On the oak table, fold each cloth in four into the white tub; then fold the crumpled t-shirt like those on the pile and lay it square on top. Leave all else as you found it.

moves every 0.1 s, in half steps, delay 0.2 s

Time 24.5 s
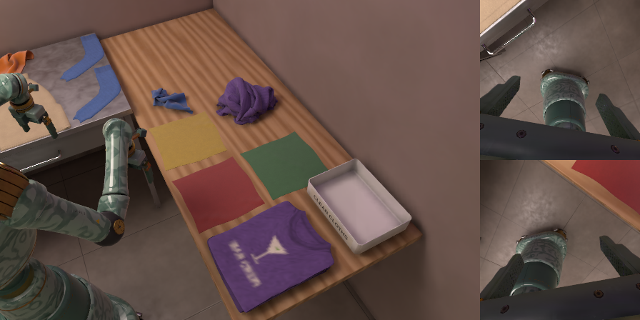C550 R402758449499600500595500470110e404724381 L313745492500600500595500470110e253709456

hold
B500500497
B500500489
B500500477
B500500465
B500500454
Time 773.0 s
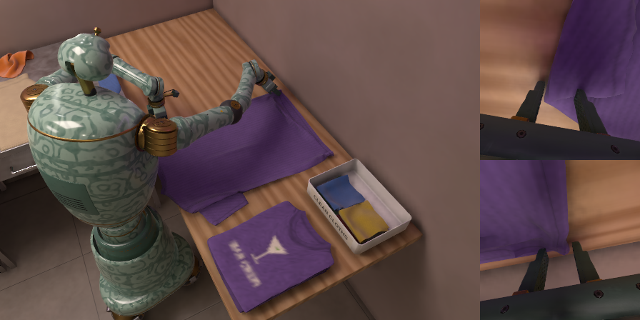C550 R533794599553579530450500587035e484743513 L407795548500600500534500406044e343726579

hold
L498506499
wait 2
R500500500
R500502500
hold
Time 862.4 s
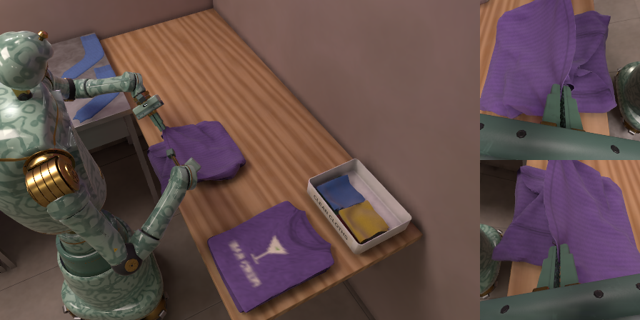C550 R441774470488569571572457555004e408761376 L414774521552569450415544472003e315749557

R477516491507506473500e420518493 L478516490519494479500
R477514491505506472500 L478514490519494479500
R477514491505506472500 L478514490518494478500
R477514491507506473500 L480512491518494478500
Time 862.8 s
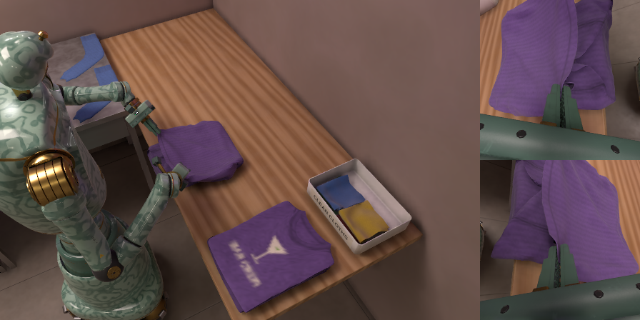C550 R436777468501568574565444551004e393765373 L410777519561568460421557476003e304752550

R479514492507506473500 L480512491517494480500
R481512492507506476500e425496492 L484512491515494481500
R485512494507506476500e431494491 L486510492515494481500
R485512494509504477500e438490488 L486510492515494481500
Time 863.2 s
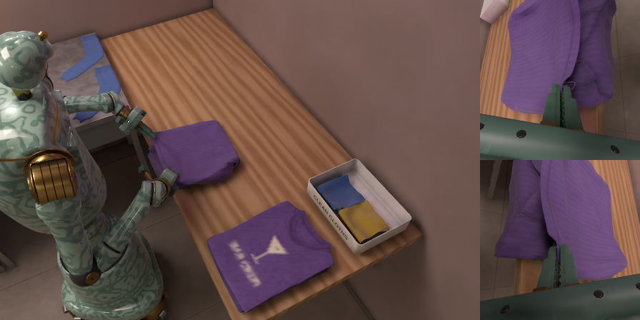C550 R431780466519562576553428545004e377765370 L405780517574561472433572482003e293754541

R483510496509504477500e442486489 L486510492514494480500
R485508494508506479500 L486510492513494482500
R489506495505504486500 L491506496509496487500
hold
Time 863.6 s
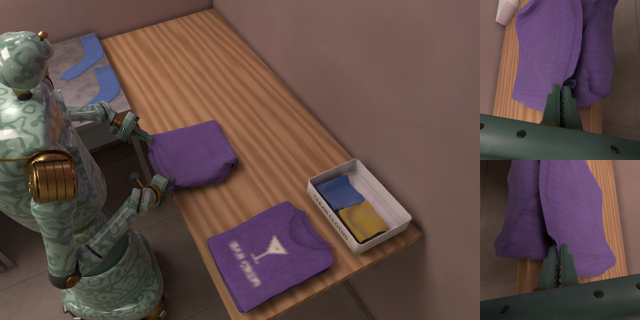C550 R428782465531553579542418539004e364763368 L402782515583553481444582488003e285755530

L500500500
hold
hold
hold
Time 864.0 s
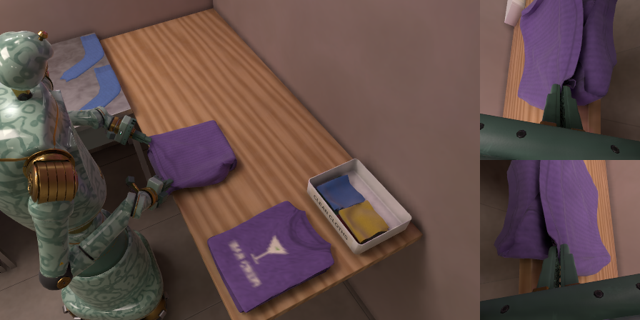C550 R427783464536550579537415536004e360762367 L401783515586549485449586490003e282754526

R500500500501500498500
hold
hold
hold
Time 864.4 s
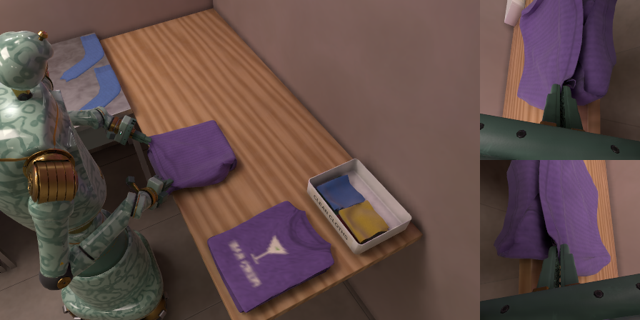C550 R427783464536549579537415536004e360762367 L401783515586549485449585490003e282754526

R513480506496496512500 L515482506493502510500
R528462512493494524500 L526464511485506519500e552510551
R537454514489492529500 L533454516481508523500e569506573
R537452514490492528500 L533454516481510523500e576496580
